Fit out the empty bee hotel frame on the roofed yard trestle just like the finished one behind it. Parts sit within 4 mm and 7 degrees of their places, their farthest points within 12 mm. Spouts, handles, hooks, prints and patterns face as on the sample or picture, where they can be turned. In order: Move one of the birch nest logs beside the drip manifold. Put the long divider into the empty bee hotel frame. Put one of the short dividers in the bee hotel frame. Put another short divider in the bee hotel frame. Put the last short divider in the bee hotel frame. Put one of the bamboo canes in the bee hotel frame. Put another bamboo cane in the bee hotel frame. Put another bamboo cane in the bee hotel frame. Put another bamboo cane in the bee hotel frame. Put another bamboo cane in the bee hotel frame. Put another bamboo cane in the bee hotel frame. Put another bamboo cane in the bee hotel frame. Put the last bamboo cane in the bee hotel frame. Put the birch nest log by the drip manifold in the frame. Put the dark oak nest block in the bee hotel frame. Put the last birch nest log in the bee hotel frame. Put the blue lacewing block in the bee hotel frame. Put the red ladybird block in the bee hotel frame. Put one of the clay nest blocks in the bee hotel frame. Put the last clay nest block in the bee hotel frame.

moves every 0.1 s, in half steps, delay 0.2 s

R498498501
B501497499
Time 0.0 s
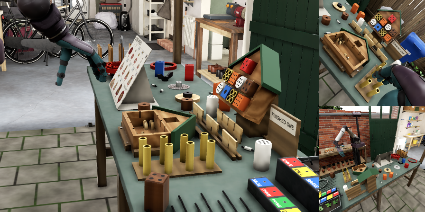C518 R446569521500600500586500551096t515488623i521606624m504606625r487607622l472604602e373465553

R499498503 B504490495
B509481490
B513471484
B517461480
B520453476
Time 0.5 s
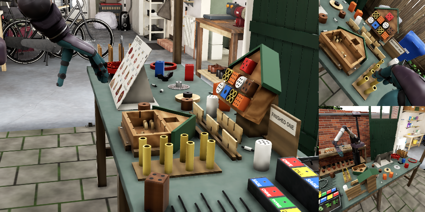C518 R449569516500600500587500549096t515488623i521606624m504606625r487607622l472604602e375465550

B523447473
B525442470
B526438468
B526436467
B526436467
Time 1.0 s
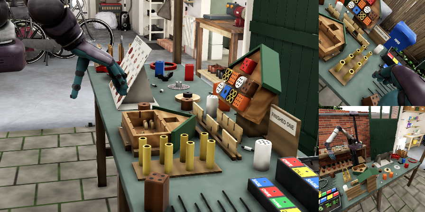C518 R464569486500600500591500541096t515488623i521606624m504606625r487607622l472604602e393465529

B526438467
B525441469
B523445471
B521451474
B518459478
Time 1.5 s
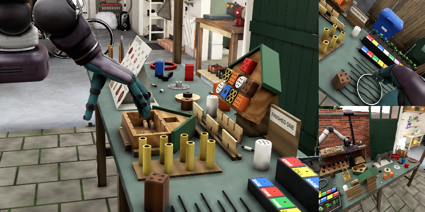C518 R479569448500600500596500529096t515488623i521606624m504606625r487607622l472604602e413465499

B515467483
B510476488
B506486492
hold
hold
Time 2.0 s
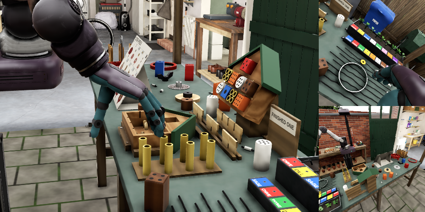C518 R485569426500600500597500523096t515488623i521606624m504606625r487607622l472604602e423465479

hold
hold
hold
hold
hold
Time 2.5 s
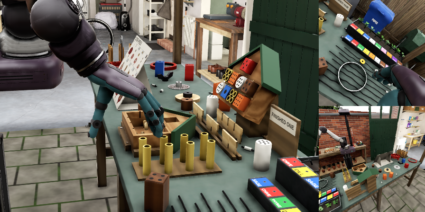C518 R484569426500600500597500523096t515488623i521606624m504606625r487607622l472604602e424465478

hold
R499500503
R498510501e500512500
R498528501e500530500
R499546503e499546498
R499558503e501554496
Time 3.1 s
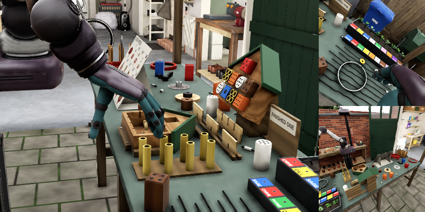C518 R484570426500600500597500523096t515488623i521606624m504606625r487607622l472604602e424466478

R499558503e501554496
R499554503e501552497
R499550503e500550500
R499548503e500550500
R499544503e501550502
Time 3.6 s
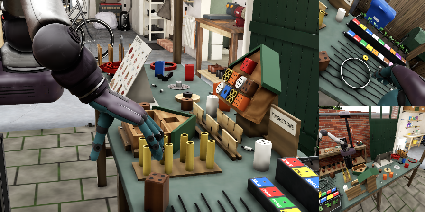C518 R484582426500600500597500523096t515488623i521606624m504606625r487607622l472604602e424477477

R499534503e500544506
R499518503
hold
hold
hold
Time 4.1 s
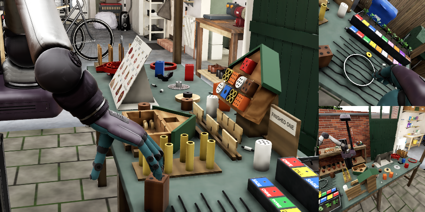C518 R484591426500600500597500523096t515488623i521606624m504606625r487607622l472604602e424487478

hold
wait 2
Rr500498500
Ri501500500m501500500r500475500l501490505
Ri502500500m502500500r501445484l504460505
Ri502500500r502441459l507438483
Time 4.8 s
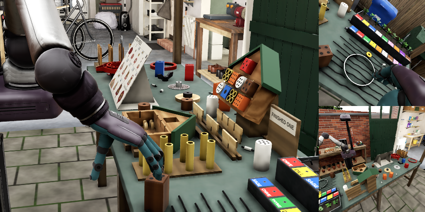C518 R484591426500600500597500523096t515488623i521606624m504606625r487605622l472604602e424487478

Rr502462446l506448457
Rr501487462l503476456
Rr501499484l500498473
Rr501500496l500500493
R501500504t500506501i501491501m500493500l501500496
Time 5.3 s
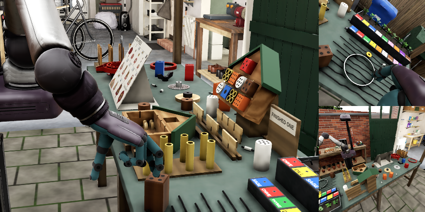C518 R484591426500600500597500523096t515488623i523606624m506606625r490540568l479538566e424487478

R508500512t500512501i501485501m500488500r500500499
R522502526500498500500t500513501m500488500l500501498
R543504549500496500500t500506500i500496500m500495500
R564506573500494500500t500505500i500499500m500495500
R586510595500492500500t500506500i499497500m500497500
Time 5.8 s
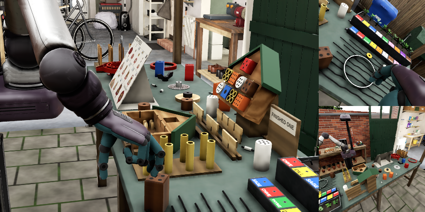C518 R487591428500600500597500523078t515500624i524591625m506594625r490540566l479539560e425486478

R601512611500490500500t500516500i499491500m500493499r500500498l500500498
R608512621500490500500t500506500i500497500m500497500r500500499l501500500
R611512622500490500500t500496500i500503500m501500500r500500501
R610512625500490500500r500500501l500500501
R611512624499490498500i500503500
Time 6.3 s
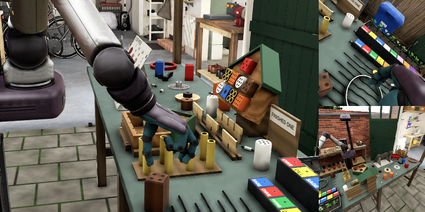C518 R507594450499600500596500529061t515511624i523586625m506588625r490540565l479539559e433485484

R610512625499490498500
R611512624499490498500
R609512623500490500500
R610512620500492500500
R608512621500492500500
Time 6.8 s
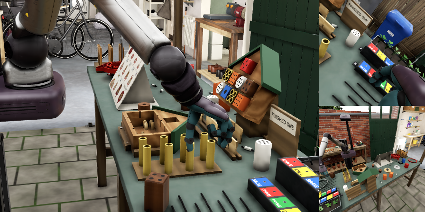C518 R532597477500600500593500537072t515504624i523590625m507590625r490540566l478539560e446486491

R609512623499490498500
R609510623499490498500
R609510623499490498500e582546571
R608512621499490498500e580552576
R605514618499490498500
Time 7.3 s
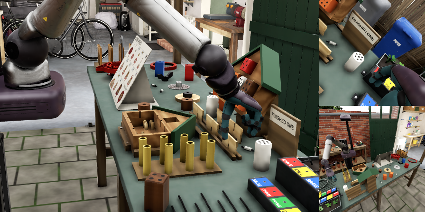C518 R557600504499600500590501543072t515504624i523590625m507590625r490540566l478539560e464493502

R594518605499492498500
R577520587502492499500
R552524558
R528524532499496498500
R511516513499498498500
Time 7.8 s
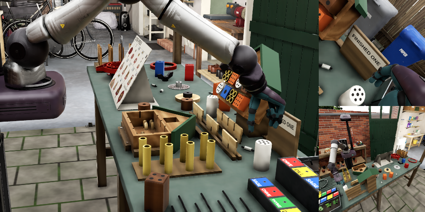C518 R578604527499600500587501550072t515504624i523590625m507590625r490540566l478539560e480506517

hold
hold
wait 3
R496498499
R496496499
R496496499
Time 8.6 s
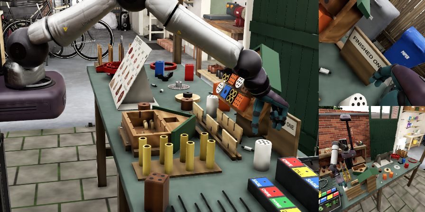C518 R581607530500600500586500551072t515504624i523590625m507590625r490540566l478539560e483510519

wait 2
R498500501t500501500i500499500m500499500
R496512501t500505500i500496500m500495500
R496526499
R496546499t500505500i500495500m500495500
R496558499t500504500i500495500m500495500
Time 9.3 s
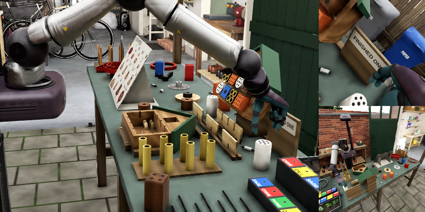C518 R581607530500600500586500551069t515505624i523589625m507589625r490540566l478539560e483510519

R496556501t500504500i500495500m500495500
R496544501t500504500i500495500m500495500
R497526499t500504500i500495500m500495500
Rt500504500i500495500m500495500
Rt500504500i500495500m500495500
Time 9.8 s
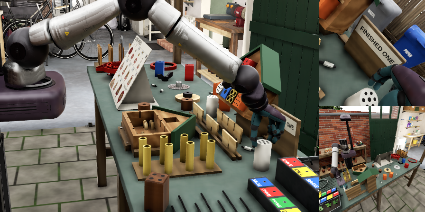C518 R580618530500600500586500551054t515512624i523581625m507581625r490540566l478539560e485516517

R498498501t500504500i500495500m500495500
Rt500504500i500495500m500495500
Rt500500499i500499500m499500500
Rt500509499i500497499m500497499r500500499l501500499
Rt501517497i499493498m500493497r500500497l501500497
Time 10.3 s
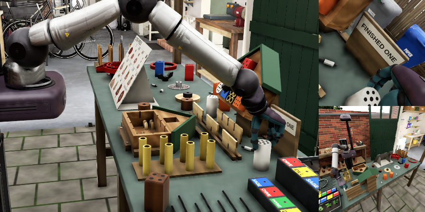C518 R580619530500600500586500551044t515515625i524574626m507574625r490540566l478539560e486518517

Rt502523496i499490498m500490497
R498496501r500500497l501500497
R498484501i499489498m500489497r500500497l501500497
R496472499r500500497
R485458488r500500497l500500498
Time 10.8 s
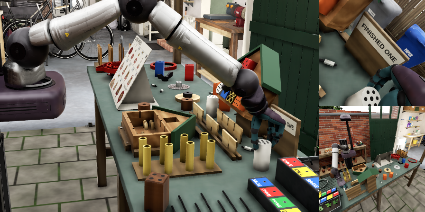C518 R580620530500600500586500551041t515518624i524574625m506574625r490540563l479539557e486518517

R471452476t501522495r500500497l500500498
R453462457500502500500
R438480445
R429496438500502500500r499501499l500501499
R432502439500502500500
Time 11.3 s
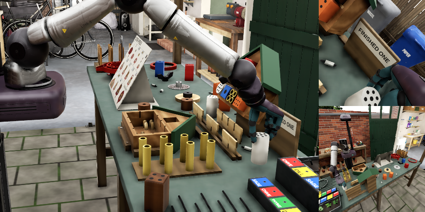C518 R576612527500600500586500551041t515518624i524574625m507574625r491540558l479539553e482510514

R448510455e475484466
R467516473t502521495r500501499l500501499
R484516491
hold
Rr500502499l500501499
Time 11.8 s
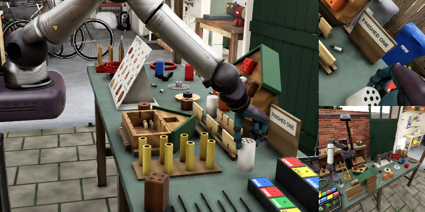C518 R564613515500600500587500549041t515518624i524574625m507574625r490541557l479540552e475505505

R498498501
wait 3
R498504501
R499510498
R499516498
R500516500
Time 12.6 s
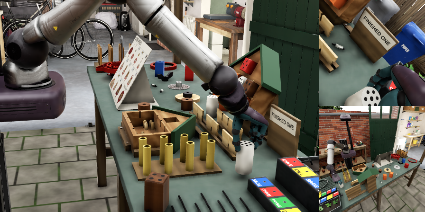C518 R564615515500600500587500549041t515518624i524574625m507574625r490543556l478542551e475505504

R500514500
R498514501
R498512501
R498508501
R498504501
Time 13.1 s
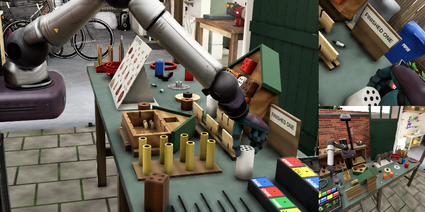C518 R564619515500600500587500549041t515518624i524574625m507574625r490543556l478542551e476508503

R498500501
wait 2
Rt501511499i499494499m500495499
Rt500501500i500500501m500499500
Rt500498500i500502500m500502500
Rt500496500i500504500m500504500
Rt500491500i500511500m500511500r500499502l500499501
Rt500486500i500515500m500515500r500497503l501497503
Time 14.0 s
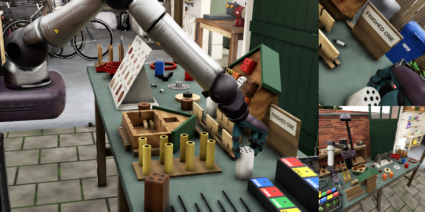C518 R564620515500600500587500549045t515516624i524575626m507575625r490543556l478542551e477509503

Rt500490500i500511500r500498506l500499504
Rt500495500m500506500r500499504l500499503
Rr500500503l501499506
Rr500500502
Rr500500502
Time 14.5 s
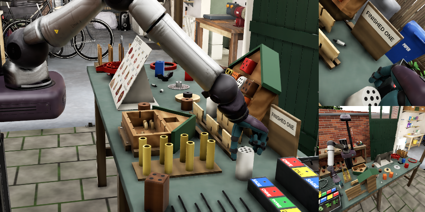C518 R564620515500600500587500549072t515503624i524590626m507591625r490540561l478540555e477509503

Rr500500502
R498494501r500500502
R498486501r500500502
R498476501
R498464501
R498458501
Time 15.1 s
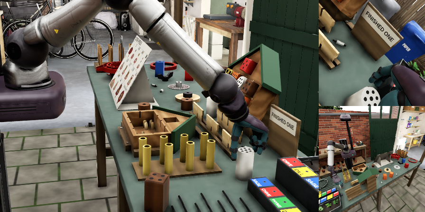C518 R564619515500600500587500549072t515503624i524590626m507591625r490540565l479539559e476508503

R498454501
R496462501
hold
hold
R497498499
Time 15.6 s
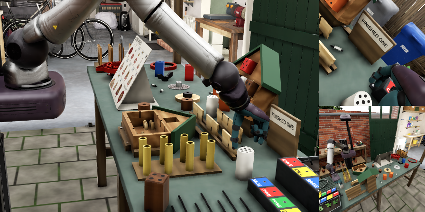C518 R564611515500600500587500550072t515503624i524590626m507591625r490540566l479539559e474503505

hold
hold
R501494510503500501500t500512500i500489500m500488500
R504492524503496501500
R509488550505492502500t500511500i500489500m500488500
R515486573507488502500t500510500i500490500m500490500
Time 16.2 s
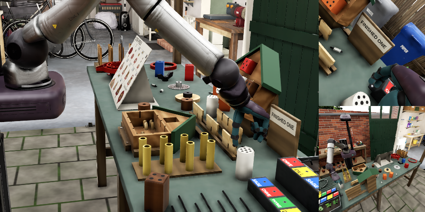C518 R564610515499600501587500549061t515508625i524584626m507585625r490540566l479539559e474503506

R522492598510484503500t500508500i500495500m500495500
R527502612511482502500t500502500i500495500m500495500
R529514619511482502500t500503500
R530524617511482502500t500503499i499496499m500497499
R527534607510484503500t500502500i500499500m500499500
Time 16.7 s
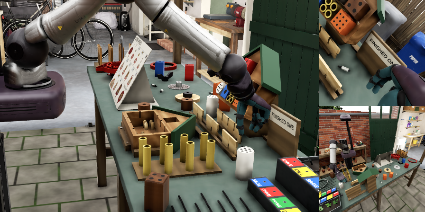C518 R569609534497600507581499558038t515520625i524573626m507573625r490540566l479539559e478505511

R524546591507488502500t500501500
R519554572504492501500i500501500
R513558555e530554532
R509550537
R504536524
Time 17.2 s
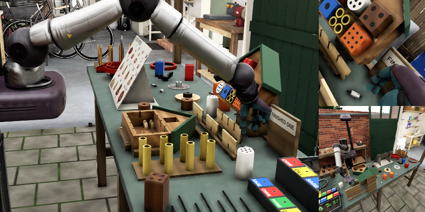C518 R575618555494599512575497566034t515522624i524571625m507571625r490540566l479539559e486517519

R502520512
hold
hold
R497498499
hold
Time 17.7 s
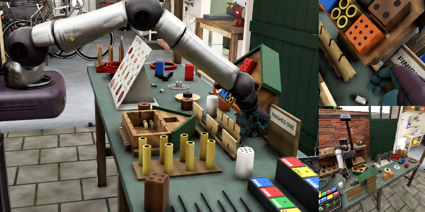C518 R576625560494599512575496566034t515522624i524571625m507571625r490540566l479539559e489523523

R497500499
R499506503502498499500t500506499i500498500m499497499
R502516506502496499500t500503500i500497500m500497500
R505530509502494499500t500507499m500496499r500500499
R508540510504492499500t500499500i500501500m500501500r500500501
R506544511504492499500t500507498i500496499m500497499r500500499l500501499
R503540509t500498501i500499500m500501501r500500501l500501500
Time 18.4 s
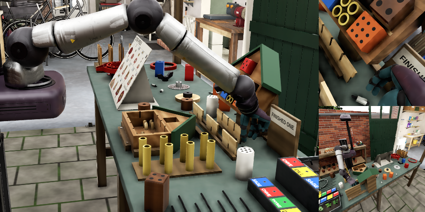C518 R576627561494599513573496568027t515526624i524569625m506568625r490540565l479539559e490526523

R502534506
R501526504l500500501
Rt500498500
R498506501
hold
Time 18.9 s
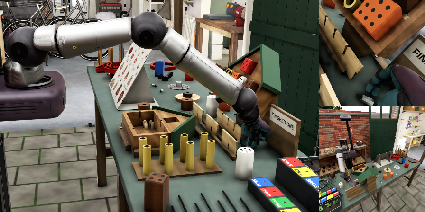C518 R578636562494599514571494570027t515526625i524568625m506568625r490540566l479539559e492536523

hold
Rt500504500i500496500m500494500
hold
Ri500496500m500494500
Rt500505500i500495500m500494500
Rm500494500
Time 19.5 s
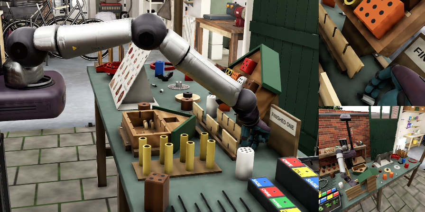C518 R578636562494599514571494570022t515527624i524564625m506563626r490540566l479539560e492536523

Rt500505500i500495500m500494500
Rt500505500i500495500m500494500
Rt500505500i500495500m500494500
Rt500499500i500495500m500499499
Rt500504499i500499500m500497499
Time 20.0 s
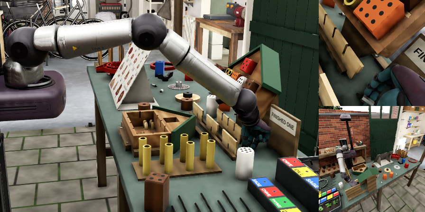C518 R578636563495599514571494570010t515532625i524558626m507556626r490540566l479539560e492536523

Rt500509497i499498498m499496497r500500498l500500499
Rt501514496i499497498m499494497r500500497l500500497
Ri499495498m499493497l501500497
Rr500500497
Rr500500497l501501498
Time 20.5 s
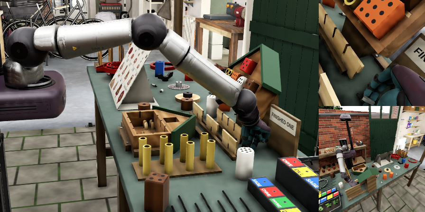C518 R578636563494599514571494570009t515533624i524557625m506556625r490540564l479539558e492536523

Rl500500498
Rr500500497l500500498
Rl500500498
Rr500500497l500501498
hold
Rr500501498l500501498
R501496496499500498500
R506492492501500497500
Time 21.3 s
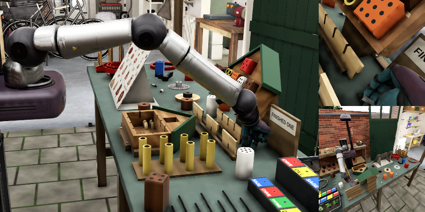C518 R578636563494599514571494570008t515533624i524556625m506556625r491540558l479541553e492536523

R516492486502500493500r499501499l500501499
R523494481503500490500
R529496479505500490500
R529498479505502490500m500494497r500502499
R520504484504502492500
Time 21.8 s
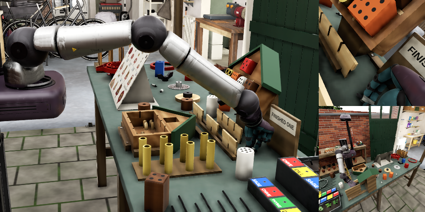C518 R581636560498599515571490570008t515533624i524556625m506555626r490541556l478542551e492538522

R511508490502502493500
hold
hold
hold
Rt499509497i499496498m499496498
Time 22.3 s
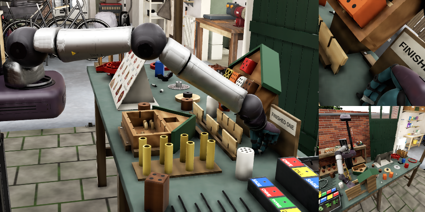C518 R585636558503598518571485569008t516533624i524556625m507555626r490543556l478542551e493542519

Rt500503499i500499499m500499499
Rt500499500i500501500m500501500
Rt500497500i500503500m500503500
Rt500494500i500505500m500505500
Rt499487500i501513500m500515499r500498504l501498502
Rt498485500i500511500m500513499r500499504l500499503
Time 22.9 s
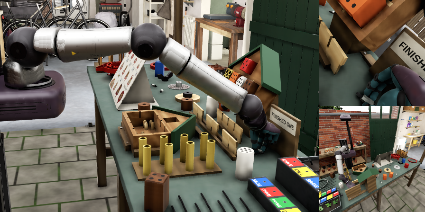C518 R585636558504598517571485569011t517532624i524559625m507558626r490543556l478542551e493542519

Rt498484501m500508500r500498507l501498506
Rt498487500i499501500r500500504l500499505
Rt498489501r500500504l500499502
Rr500500502l500500502
Rr500500502
